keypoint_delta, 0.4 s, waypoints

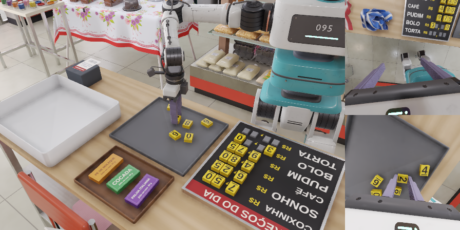R -17 702 890, 0 100 0, 32 0 95, 35. L 576 415 748, 0 100 0, -93 0 36, 128. Base. Camera 1573, -3 61 79, 100 5 0

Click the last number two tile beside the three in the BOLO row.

R501479500503499509496499490 B500500500
